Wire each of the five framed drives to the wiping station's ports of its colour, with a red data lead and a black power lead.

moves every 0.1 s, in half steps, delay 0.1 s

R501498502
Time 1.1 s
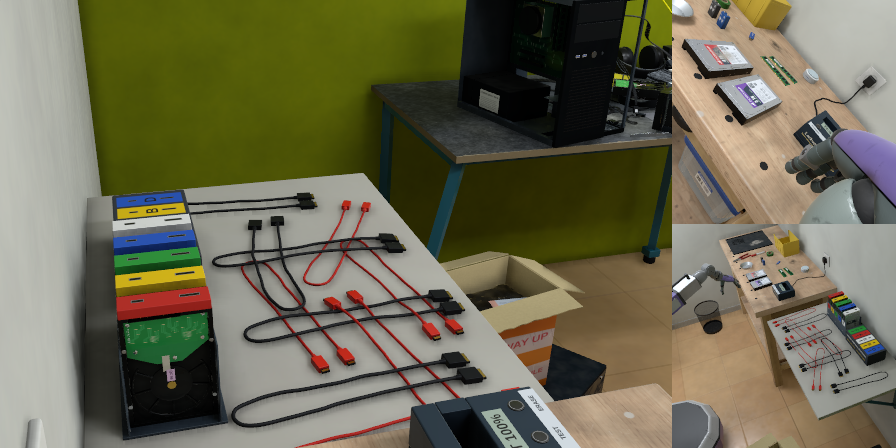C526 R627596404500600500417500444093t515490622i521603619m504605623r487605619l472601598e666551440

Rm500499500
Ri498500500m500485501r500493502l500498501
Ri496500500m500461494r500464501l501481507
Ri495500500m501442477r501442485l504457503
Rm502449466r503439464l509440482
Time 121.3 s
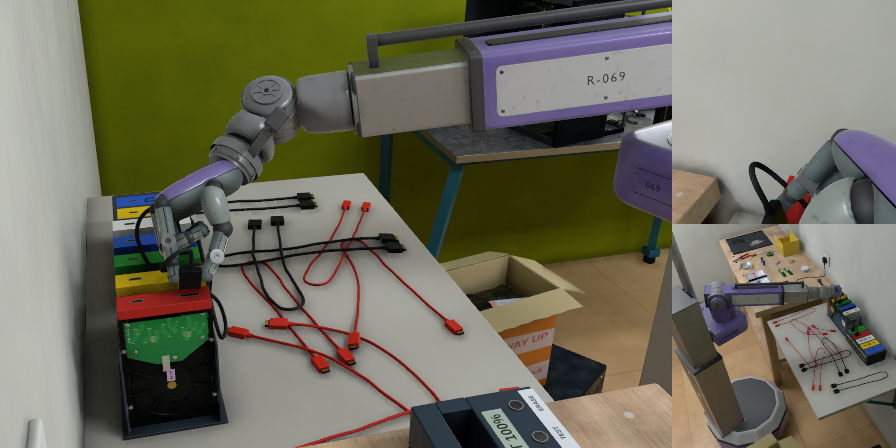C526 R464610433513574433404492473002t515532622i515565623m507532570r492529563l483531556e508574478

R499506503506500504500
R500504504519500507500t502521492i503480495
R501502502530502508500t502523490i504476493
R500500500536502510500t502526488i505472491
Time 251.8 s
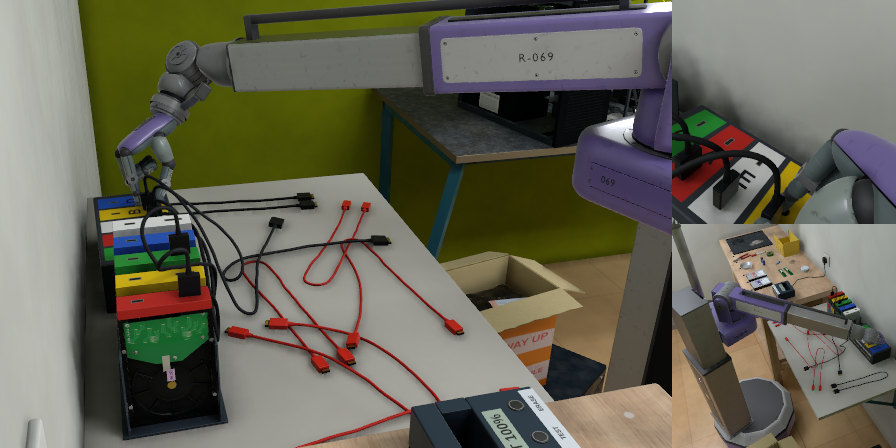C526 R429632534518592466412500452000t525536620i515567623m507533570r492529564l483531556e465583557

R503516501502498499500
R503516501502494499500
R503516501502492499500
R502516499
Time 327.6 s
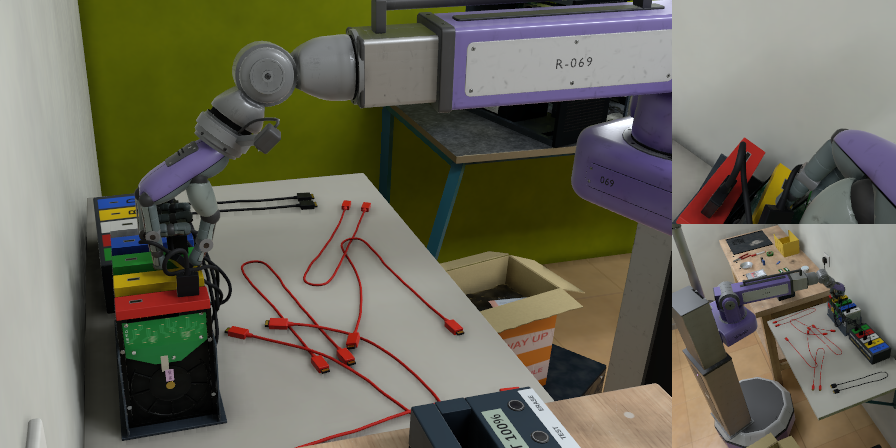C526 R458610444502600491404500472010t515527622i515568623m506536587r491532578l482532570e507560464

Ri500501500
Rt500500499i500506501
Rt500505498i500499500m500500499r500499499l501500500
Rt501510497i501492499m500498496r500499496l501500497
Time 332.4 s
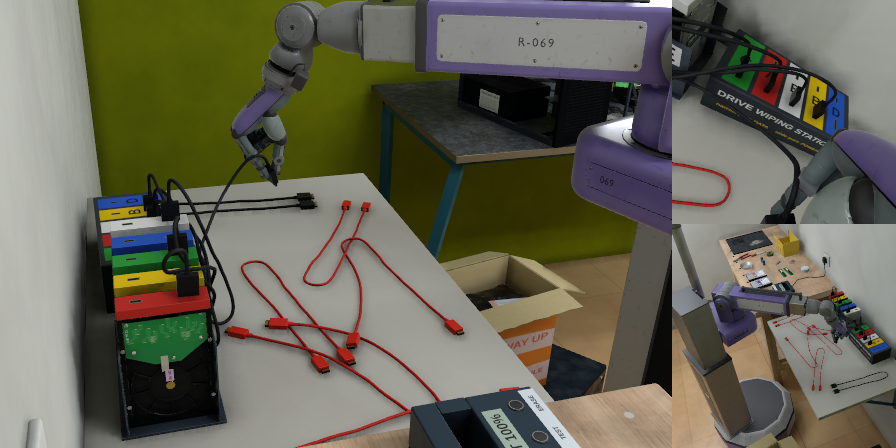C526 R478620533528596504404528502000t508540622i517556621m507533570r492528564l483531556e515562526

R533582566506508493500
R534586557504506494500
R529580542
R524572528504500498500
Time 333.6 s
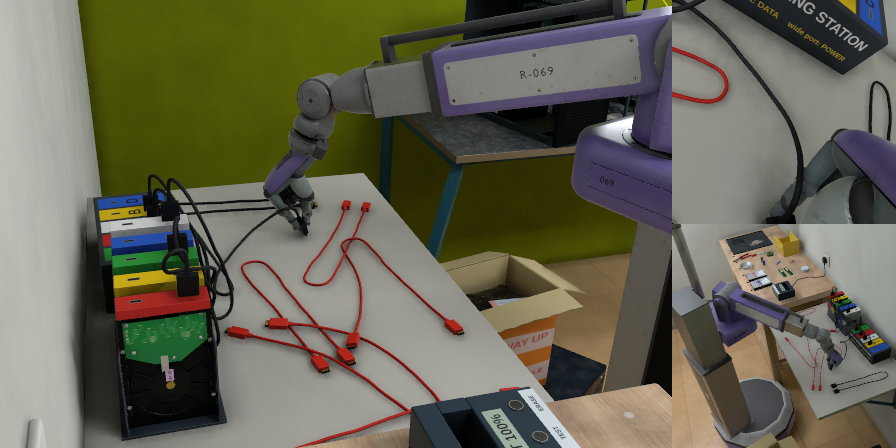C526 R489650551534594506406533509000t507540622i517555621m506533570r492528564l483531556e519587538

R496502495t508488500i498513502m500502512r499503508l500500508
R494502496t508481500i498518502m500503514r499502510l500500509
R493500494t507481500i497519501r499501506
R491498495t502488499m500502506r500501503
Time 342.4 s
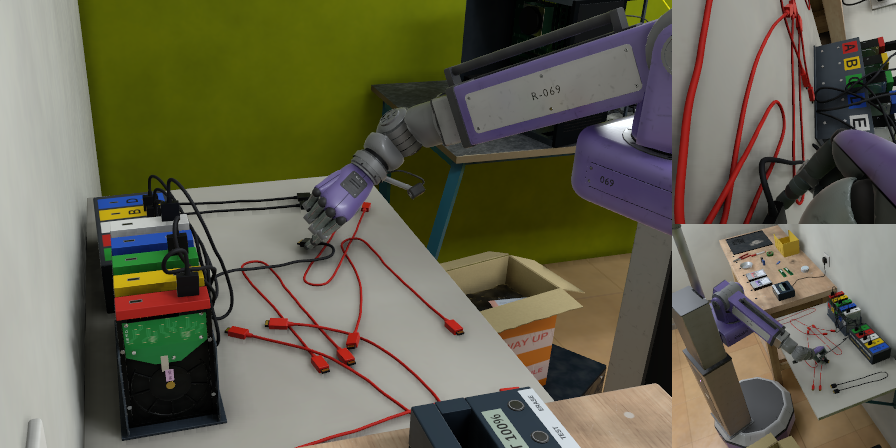C526 R496652538442580516467495406003t515532622i515568622m507533577r492529570l483531561e548599543

R500462500
R500478500
R500494500
hold
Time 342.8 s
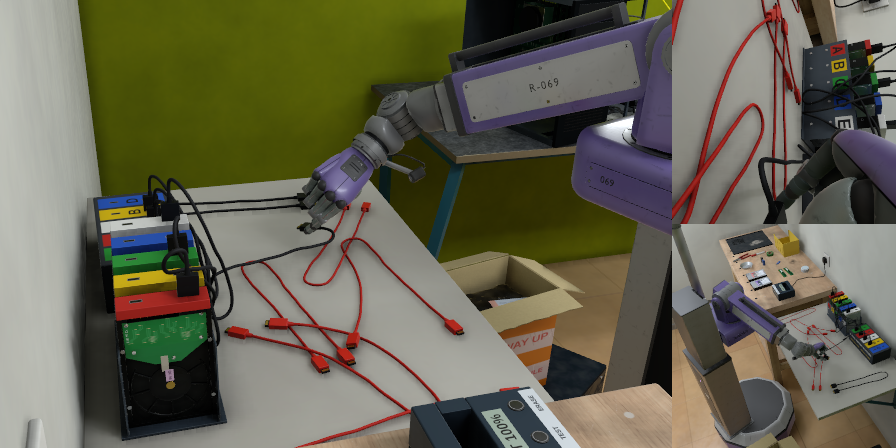C526 R495644538442580516467495406003t514532621i515568622m507533575r492529568l483531560e549594543

hold
R484476494t500506498i501494499m500500499r500500497l501500500
R466452489499500498500m500500498l501500499
R446432479496502497500r500500497
R432428472494504496500t501507498i501493499m500499498r500500497l501500499
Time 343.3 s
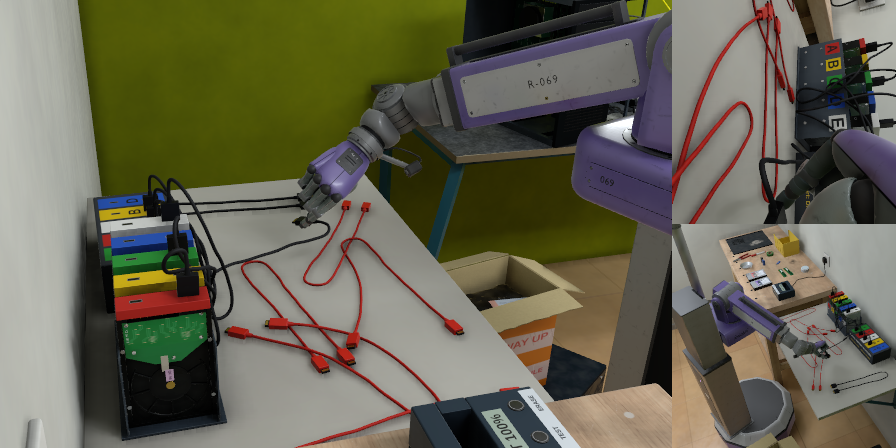C526 R494642538442580516467495406003t514533621i516568622m507533574r492529568l483531560e546590542

R424426465492506493500t501509498i501491499m500499498r500500497
R421424460489508490500t501511497i501489498m500500498r500500497l500500499
R421424453485512487500t501512496i501487497m500500498r500500497
R423428448484514485500t502514495i502485497
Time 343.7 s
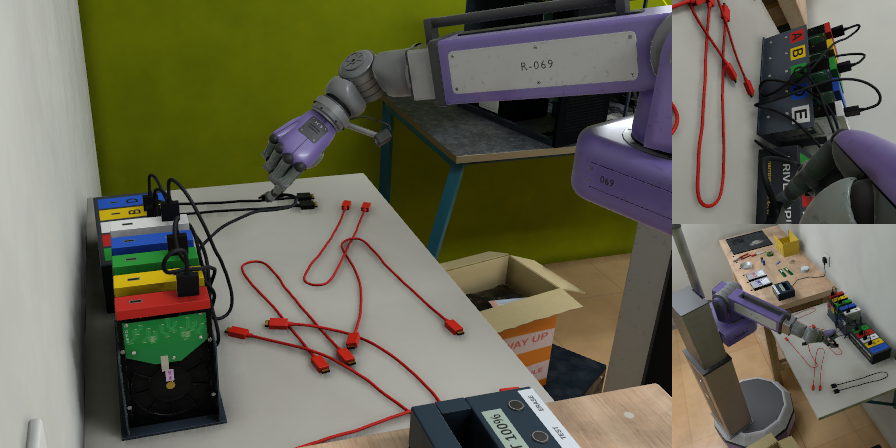C526 R479626531448584514463492407002t514533622i516567623m507532572r492529566l483531558e533578538

R425430445483514483500t502516494i502484496
R425432440482514484500l501500500
R428434437481516483500t503517494i502483496
R430436431478518482500
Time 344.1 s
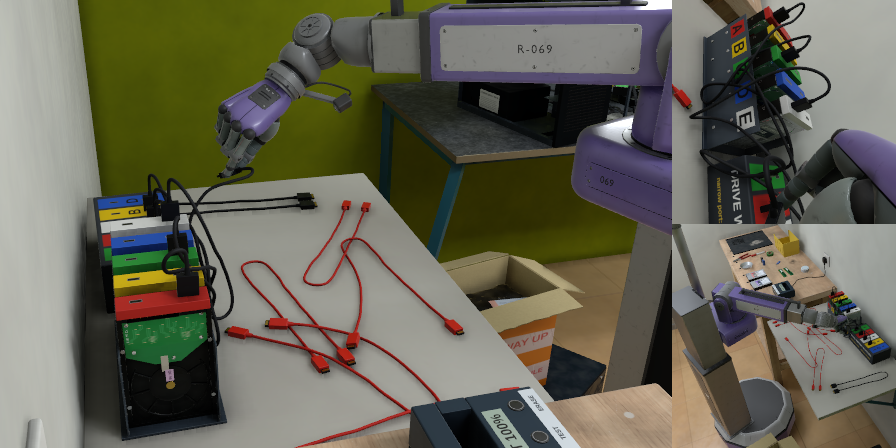C526 R465614522458590509454488412002t513533621i516567623m507532570r492529564l483531557e517566532

R433438428477518480500
R437440423476518478500
R441444417475520474500
R446448413472522473500
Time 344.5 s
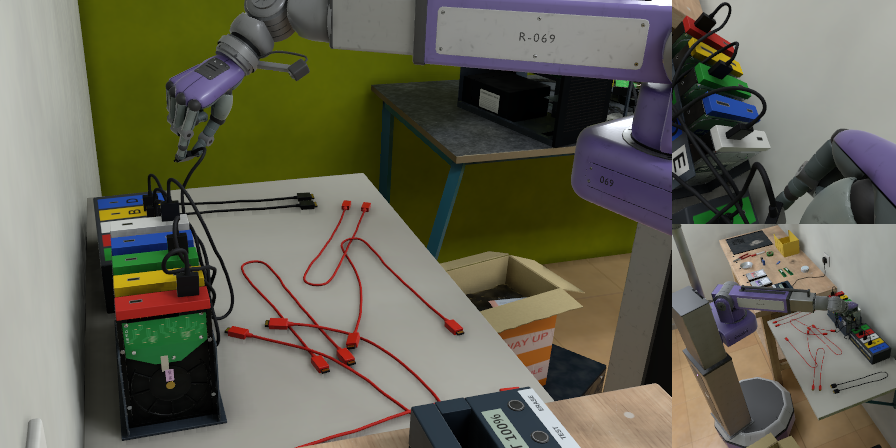C526 R450600506473596499440483422001t513533622i516567623m507532570r492529564l483531557e502556523

R453452409472524473500
R462458405471524472500
R472466398469524471500
R481476394468526469500
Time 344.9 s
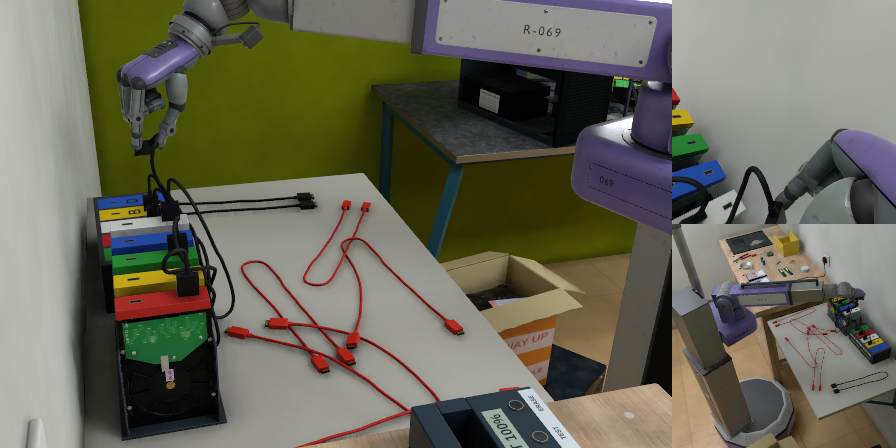C526 R441591488491598484426483435001t513533622i516567623m507532570r492529564l483531557e489548512

R497488391467528467500
R512500395467528467500
R531518401469526471500
R546532410472522473500
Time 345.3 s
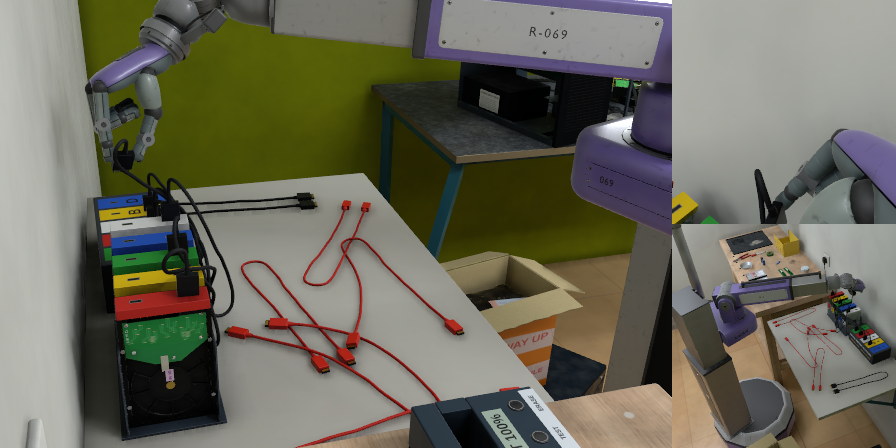C526 R440588466507593463412488454001t513533622i516567623m507532570r492529564l483531557e484548498

R560544421476518478500
R569552435481514483500
R565554454488510488500t504510497i501489498m500500499
R556554469t505508498i501490498
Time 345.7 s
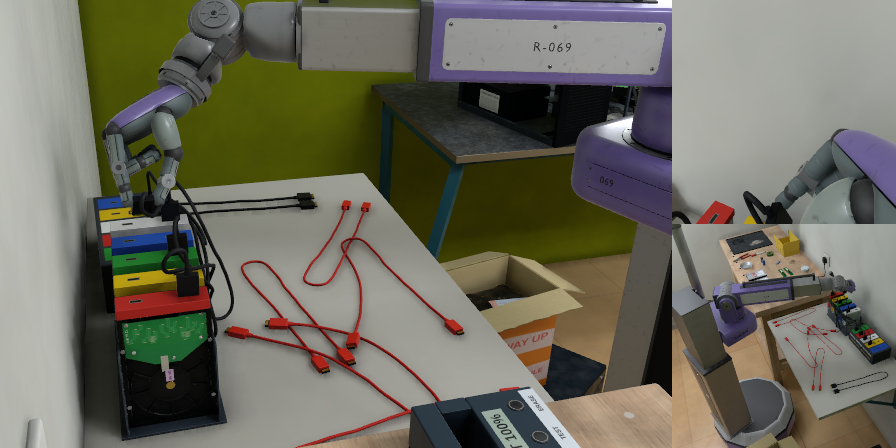C526 R449595451515584448406496466001t512534621i516567623m507532570r492529564l483531557e493557488

R541546483t503507498i500492498
R529538491t501506499i501493499m500500501
R516522497t500507498l501500501
R506508499
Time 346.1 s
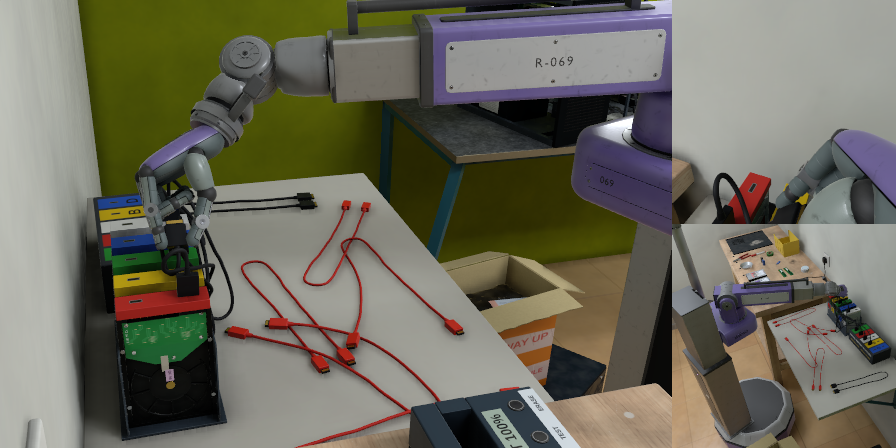C526 R459606445516582444405498469003t515532622i515567623m507532570r492529564l483531557e502565484

Rt501509497m500500501
hold
hold
R501486502
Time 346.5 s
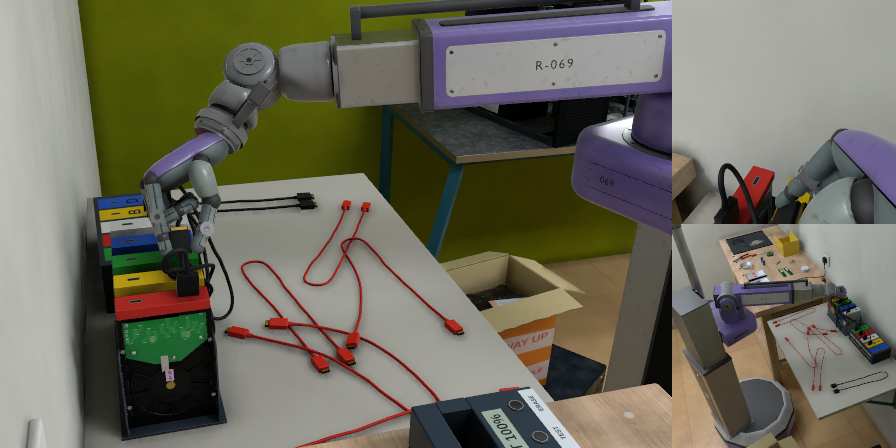C526 R460607445516582445405498469002t515533622i516568623m507532571r492529564l483531557e502566484

R500470504
R500448509
R502430514
R510418522
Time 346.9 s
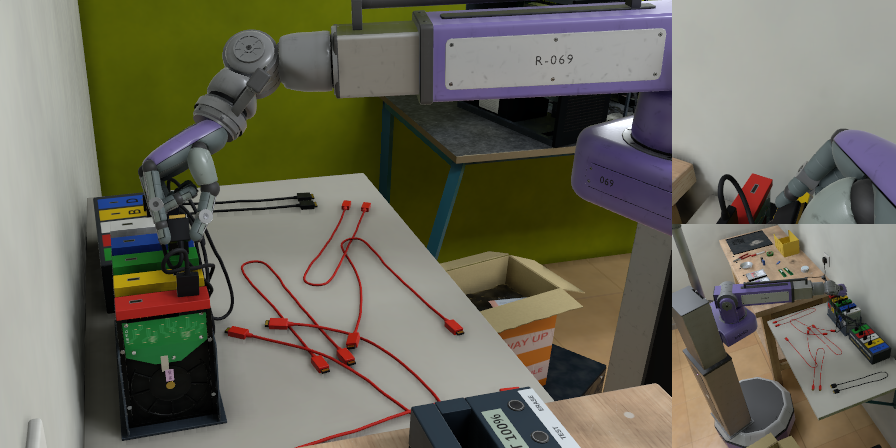C526 R460603445516582445405498469002t515533622i516568623m507532571r492529564l483531557e502562485

R522414527t501511496i501491498l500500501
R545428534t501512496i501489498
R564446543t501514495i501487497m500500499
R558474552t501515495i502485497
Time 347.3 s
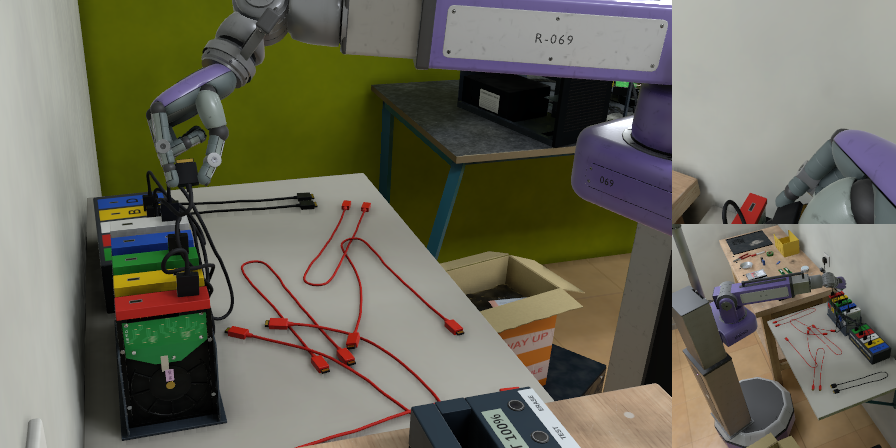C526 R462588450516582445405498470002t515534622i515568623m507532571r492529564l483531557e506549489

R532498564501504497500t502517494i503482496l501500500
R502518579505514496500t502518493i503482496
R482530593510524493500t501512496i501487498
R472536600514534491500t501510497i501489498
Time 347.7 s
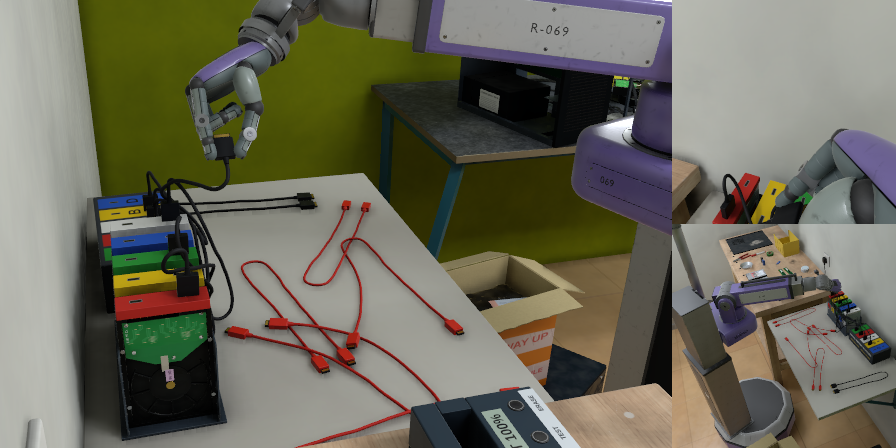C526 R471584463515582445404499473001t515534622i516568623m507532570r492529564l483531557e515547498

R470540600517538490500t501512496i501487498
R472542600520542491500t501514495i502486497
R474544600520544491500t502517493i502485496
R477546601522546490500t502519493i503483496
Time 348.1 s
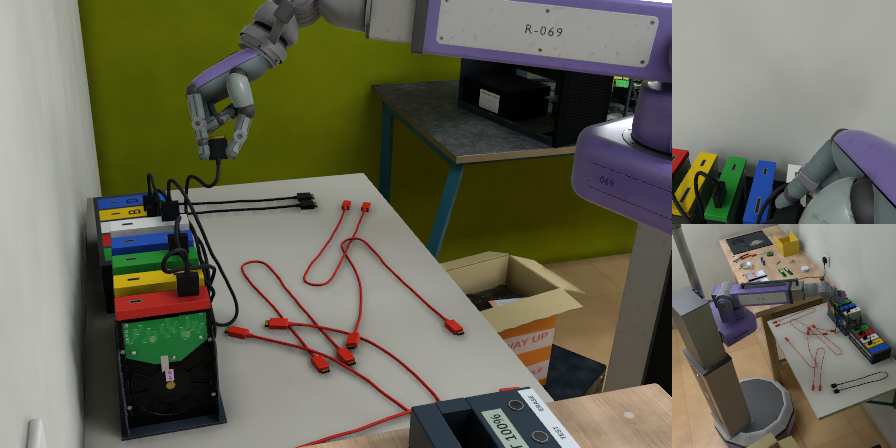C526 R465592483507587450400507498002t515533622i515567623m507532570r492529564l483531557e514550506

R481548600522546490500t502518493
R485550600522548490500i503482496
R490552600522548490500
R496554599522548490500
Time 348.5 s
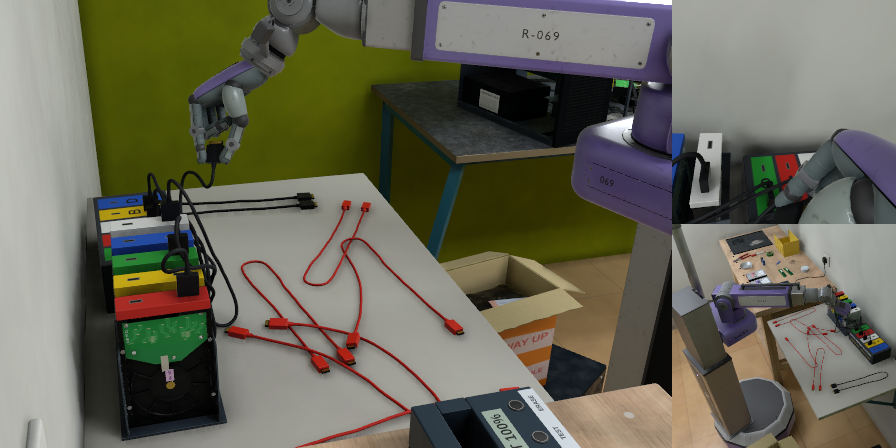C526 R462602503500592461405513530001t515534622i516568623m507532570r492529564l483531557e513554512

R501556597521548488500
R509558595521548488500
R514558595524546489500
R524560593524546489500
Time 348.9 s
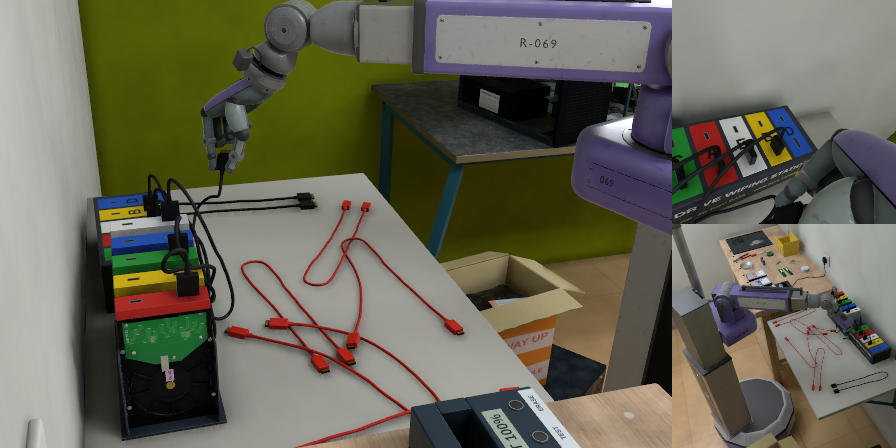C526 R462613523497596473421514560001t515534622i516568623m507532570r492529564l483531557e512560516

R529562590522546490500
R540562585519544489500
R549564581519540489500
R557564570516534492500
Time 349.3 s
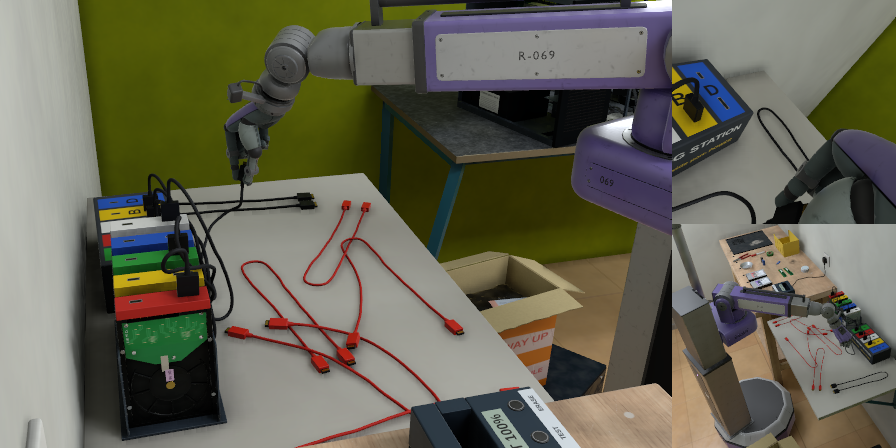C526 R468625541498599487444510582001t515534622i516568623m507532570r492529564l483531557e511570519

R565562562514528493500
R565558549509518496500
R558550535505508497500
R548542522
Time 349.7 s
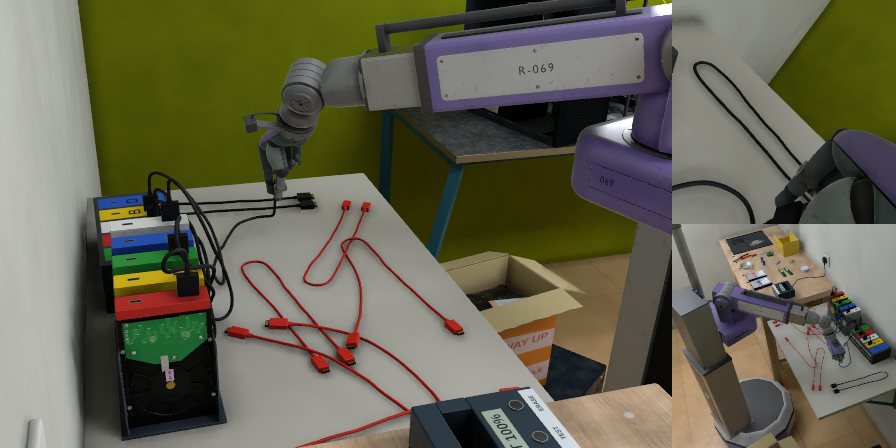C526 R478636553501600495460505591001t514534622i516568623m507532570r492529564l483531557e516580524

R535532512t504517493
R520518506
Rt503512496i501487498
R501500497t502507498i500492499
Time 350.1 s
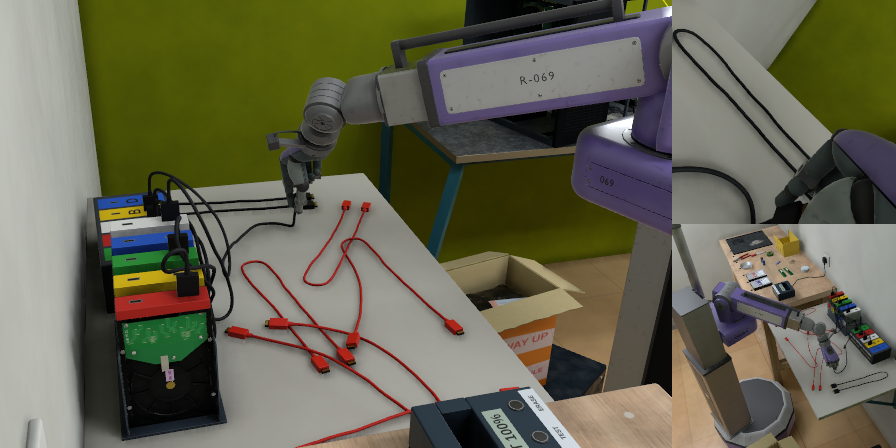C526 R487644557501600496462504592001t515535622i516568623m507532570r492529564l483531557e523586526

hold
Rm500500501l501500501
Ri501493499
R503504501496502506500
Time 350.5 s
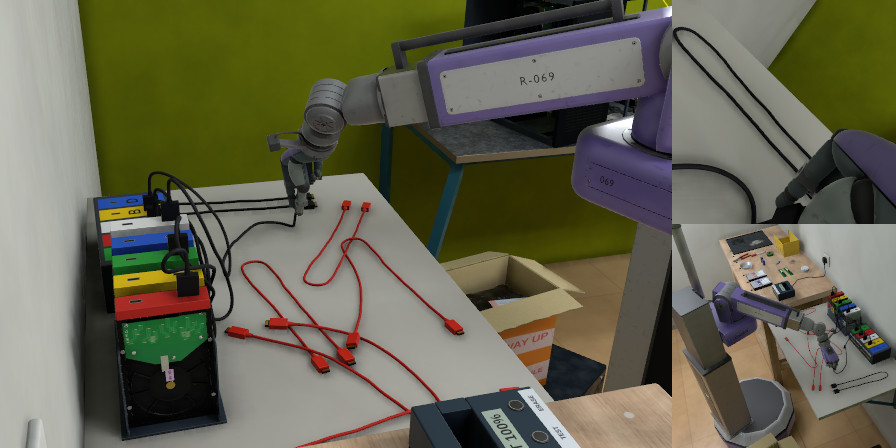C526 R487644557501600496462504592002t516533622i515567623m507532570r492529564l483531557e523586525

R507514501492502517500
R512522503489502527500
R515526504484502532500
R517526508486502526500t501510497
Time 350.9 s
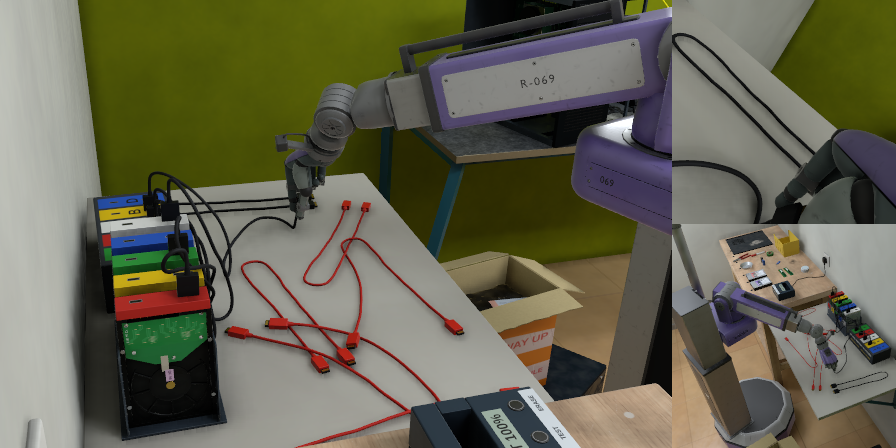C526 R488647557492599492462504592002t516533622i516567623m507532571r492529564l483531557e528588527

R515522508t501513495i501491498l500500501
R512520507502500499500t502515495i501490498m500500499
R511516506507500488500t502516494i501487497
R511512504510500480500t502509497i501492498l501500500
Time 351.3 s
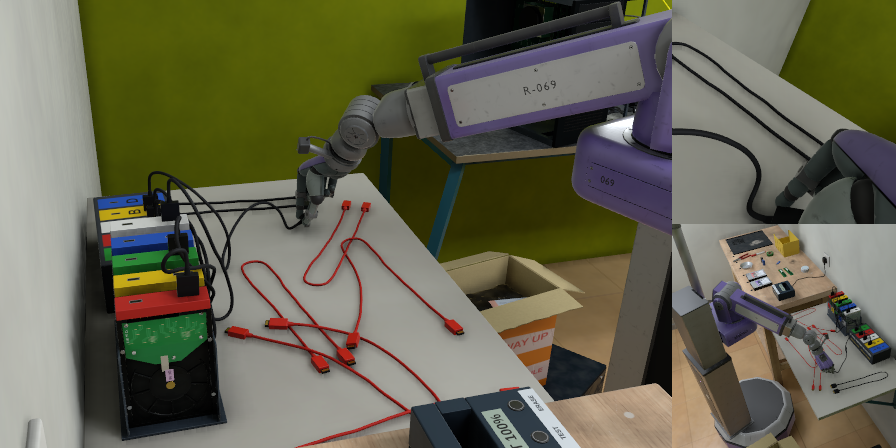C526 R491651558481597487462505592002t515534622i515568623m507532571r492529564l483531557e535592529

R510510502512500474500t501507498i501492499
R505508502513498472500m500500501l501500501
R502508499513498472500
R497506499512498470500
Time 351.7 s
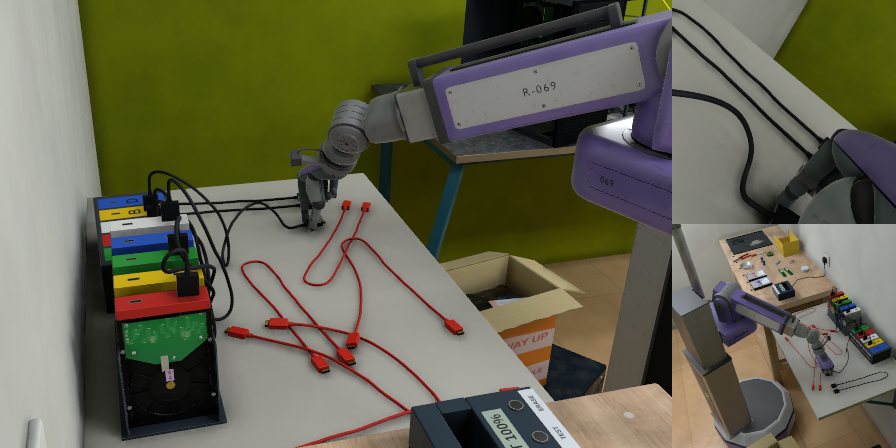C526 R493653559494600493463504593002t516534622i515569623m507532570r492529564l483531557e530593528

R496506497512498468500t501509497i501491498
R495508498512498465500t500510497i501489498
R495508498511498462500t500512496i501487498m500500499
R495508498512498459500t501514495i502486497
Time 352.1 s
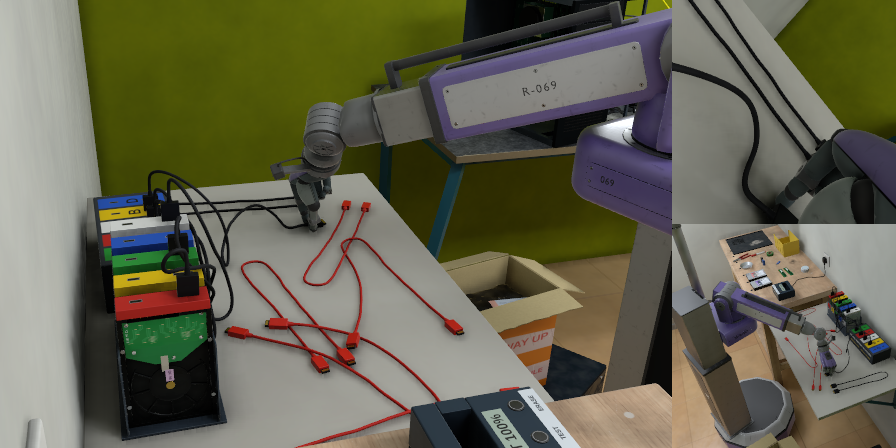C526 R493653559514599502462504592002t516534622i515568623m507532571r492529564l483531557e520594525

R496510497513498461500t501516494i502484496l501500500
R496510497514498460500t502518493i503482496
R498510496514500460500
R496512497514500460500
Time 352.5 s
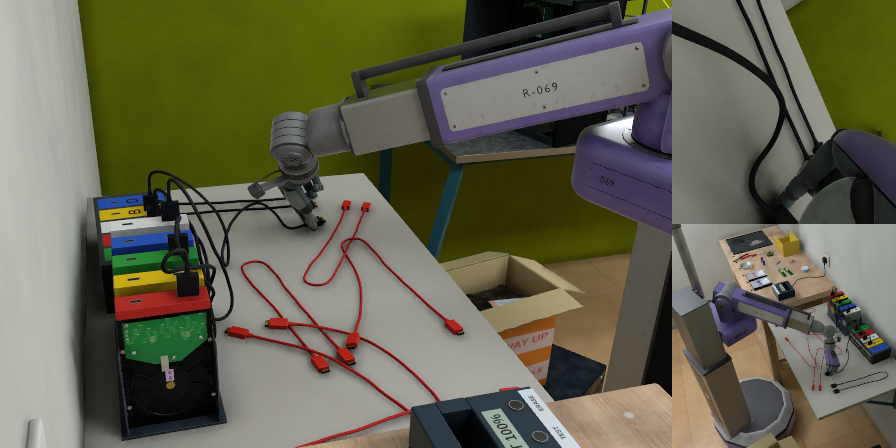C526 R492653559541590512462505592001t515534622i515568623m507532570r492529564l483531557e508597521

R498512496515498462500
R498512496518498463500
R498512496517498461500
R499510498512500470500
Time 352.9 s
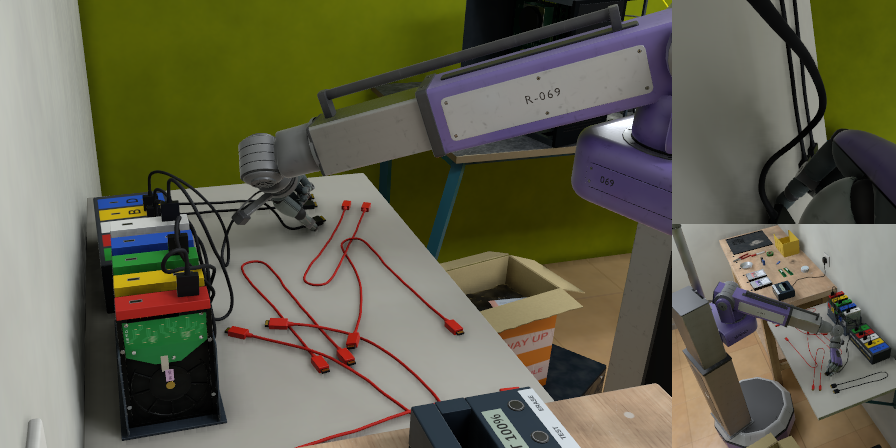C526 R492654559562575523462503592001t515534622i515568623m507532570r492529564l483531557e497604517

R500508500505500482500
hold
hold
Rt503522491i504477494l500500501
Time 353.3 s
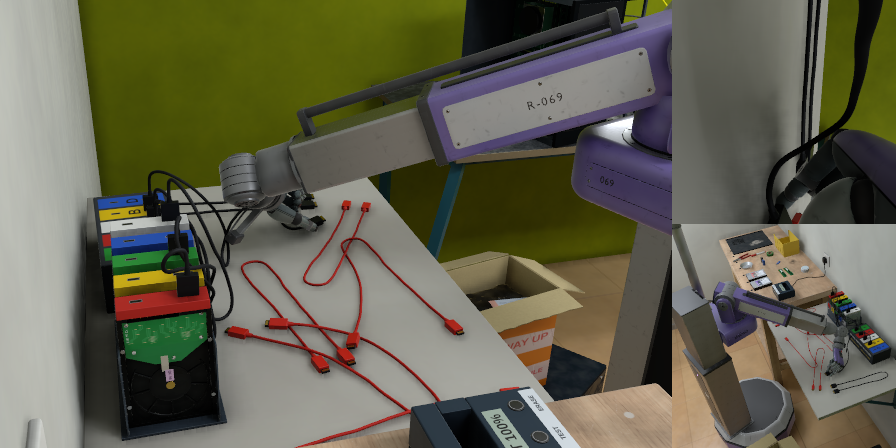C526 R492654559572564527462503593001t515534622i515568623m507532570r492529564l483531557e491609515

Rt505532483i506466487m500500501
Rt506535480i507462485
R504504500t506535480
R504500500m500500499
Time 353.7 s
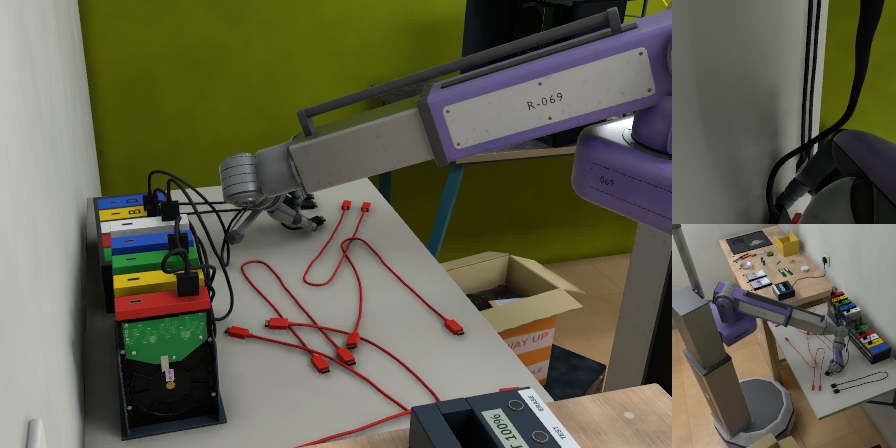C526 R492654559572564527462503593000t515535621i515567623m507532570r492529564l483530557e491609515

R503494501
R503486501
R502476499t504529486i505469490r499500498l501501500
R502470499t503521491i504478494m500500499l501501499
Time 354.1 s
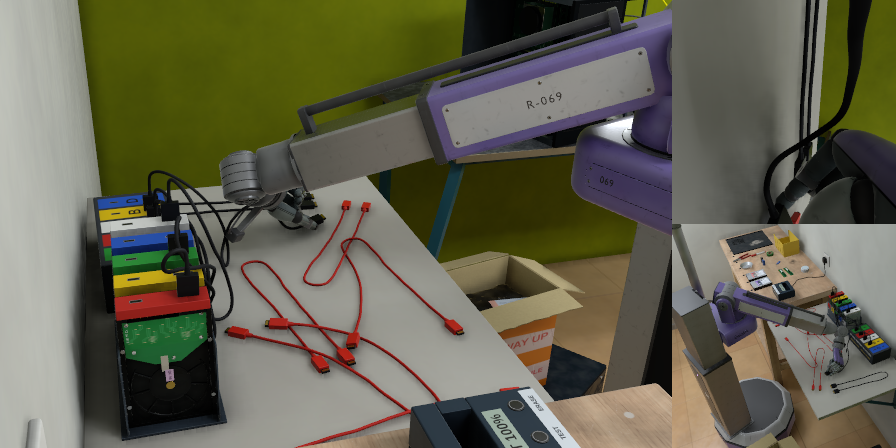C526 R492653559572564527462504593000t515535621i515567623m507532570r492529564l483530557e491608515

R500468500t502517494i502482496
R500478500
Rt503518493r500500499l501500501
R502498499
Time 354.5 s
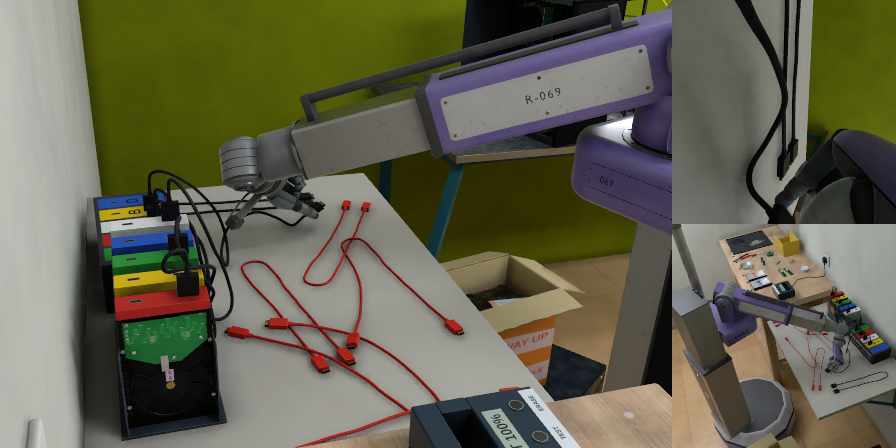C526 R492647559572564527462504593001t515535622i516568623m507532569r492529563l483531556e492603515

hold
hold
R500510500
R500524500
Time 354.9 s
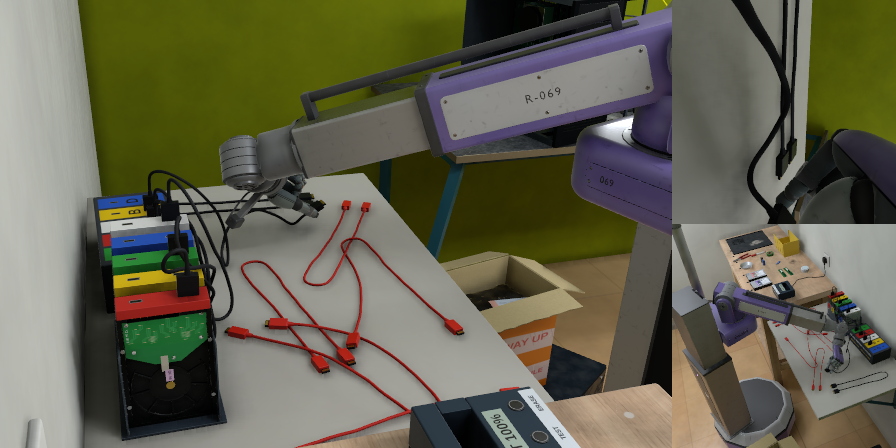C526 R492647559572564527462504593000t515535622i515568623m507532569r492529563l483531556e492603515

R500532500
R502530499
R502522499
R502514499
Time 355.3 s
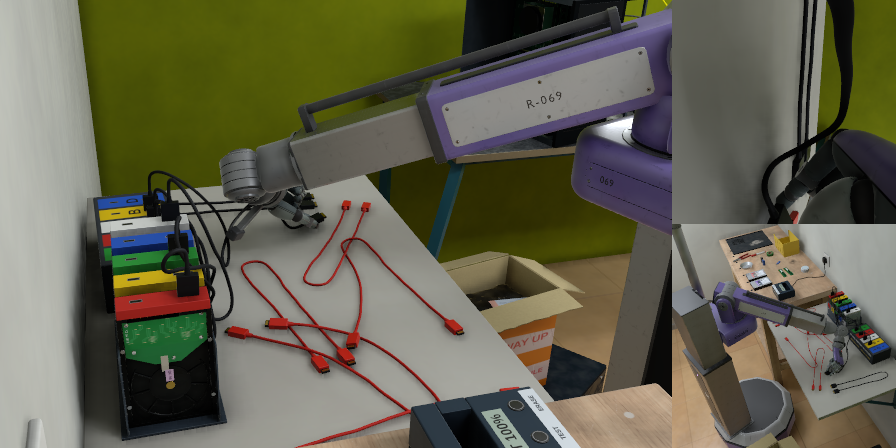C526 R492653559572564527462504593000t515535622i515568623m507532569r492529563l483531556e491607515

R500506500
Rt502520492i503479495m500500501
Rt503523490i504475493
Rt504527487i505471491
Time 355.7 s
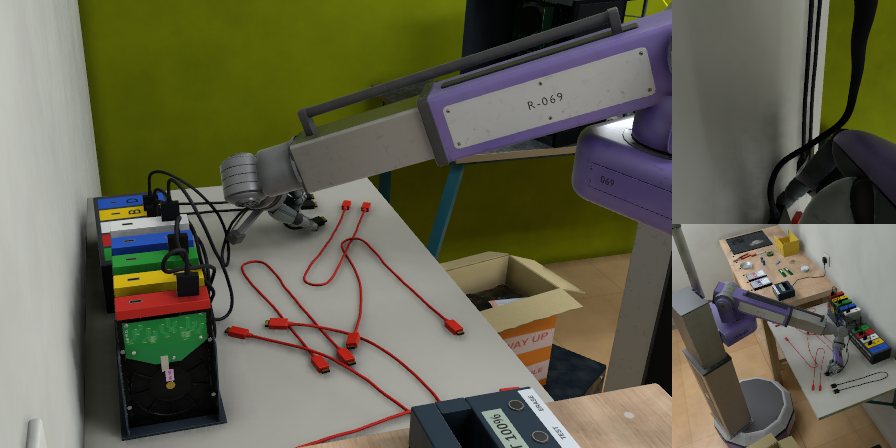C526 R492654559572564527462504593000t514535622i515568623m507532569r492529563l483531556e491609515

Rt505530485i506467489
Rt504527487i505470491m500500502r500500501l500500502
Rt503513494i503482496m499501507r500500504l501499505
Rt501497499i501496499m499503513r499501508l500499509
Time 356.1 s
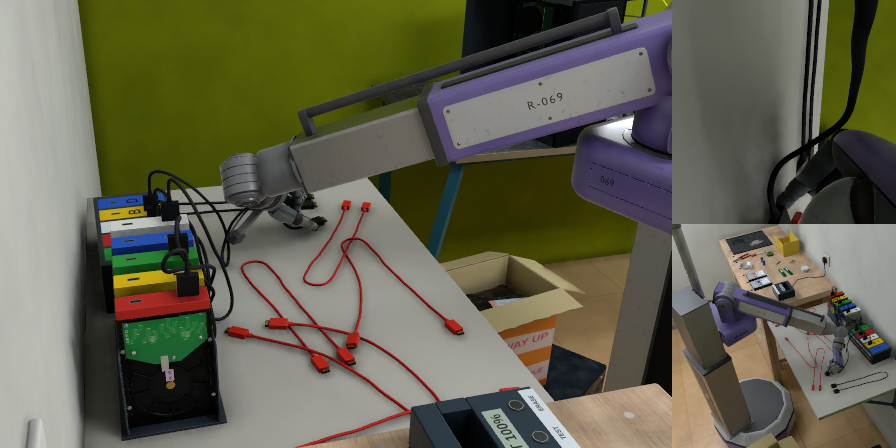C526 R492654559572564527462503593000t514535622i515568623m507532570r492529564l483531556e491609515

Rt501491500i500502500m499502509r499500509l500501512
Rt500491500r499501504
Rt500492500m500501503r500501503
Rt500496500m500501503r500501503l500502504
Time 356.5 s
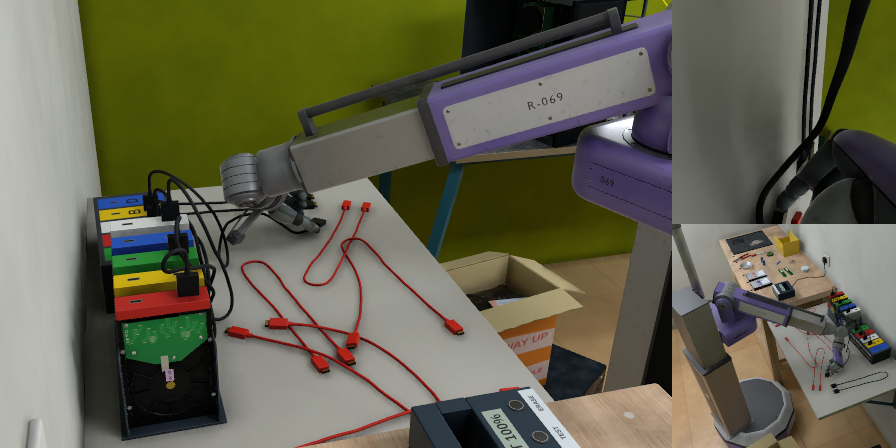C526 R492654559572564527462503593010t515526622i515569623m506534581r491530574l482531567e491609515

R503504501t501500500i500502500m500501503r500501503l500501502
R504504503m500501503l500501502
R506504504m500501503
Rt501503500i501501500
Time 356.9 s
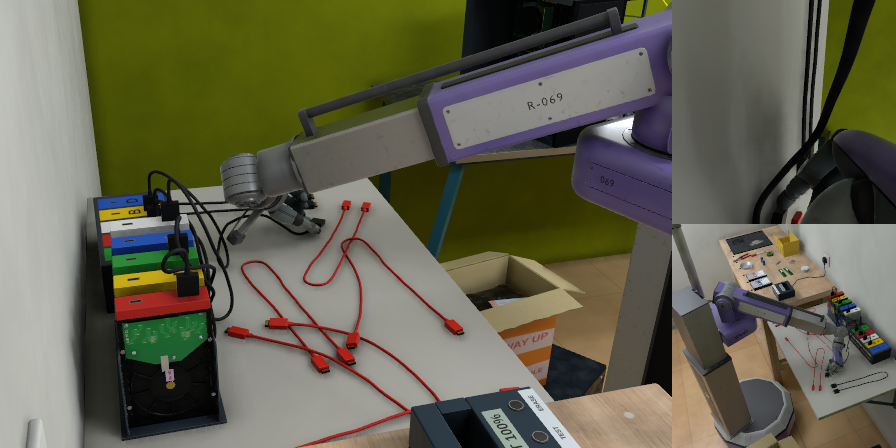C526 R492654559572564527462503593013t515524622i515569623m506535585r492531578l481532570e491609515

Rt501513497i502489499m500500498r500500497l501500498
Rt503524492i504477494m500498496r500499496l502499496
Rt503529488i505470490m500498496r500499496
Rt499490503i500504501m500501503r500501502l500501502
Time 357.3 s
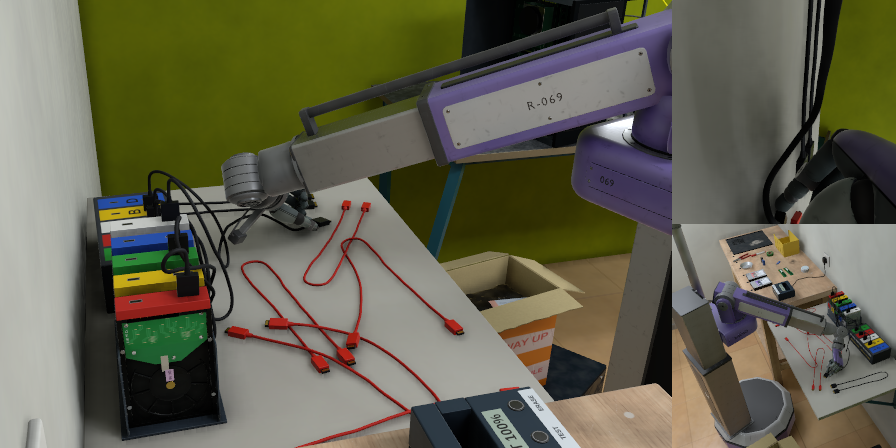C526 R493654559572564527462503593000t516539618i516562622m506535583r492530575l482532567e492609516

Rt498480506i498512502m500501503r500501503l500501502
R501508497t498476506i497514502m500501503l500501502
Rt499489502i497514501m500501501l500500502
Rt500499500i498514501
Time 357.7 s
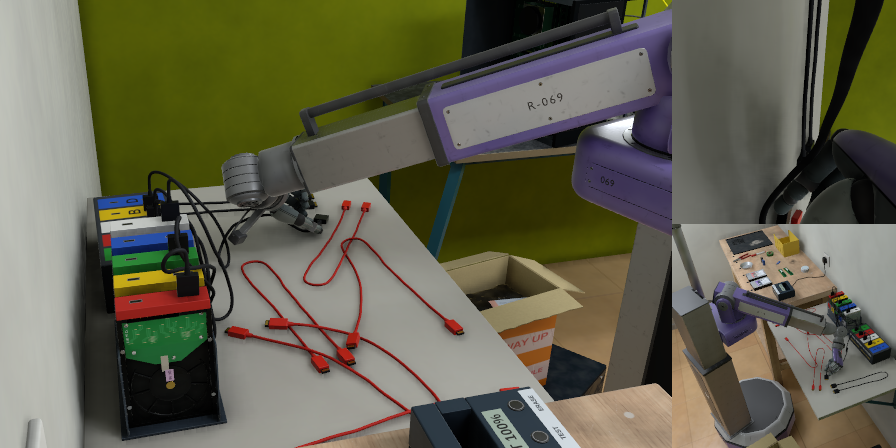C526 R493654559572564527462503593013t515522623i515565623m506536586r492531578l482532569e492609515

Rt500504499i498512500
Rt501504499
Rt501504500i499507500
Rt501503500
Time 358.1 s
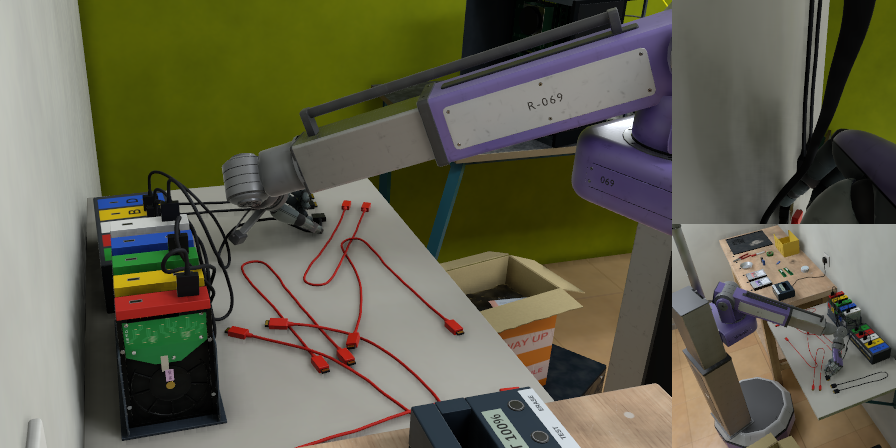C526 R493654559572564527462503593016t514524622i514573623m506537587r492531578l482532570e492609515

Ri500504500
Ri500503500
R501502502t502503500i500501500
R497484504496488502500
R494464505495474504500i501500500
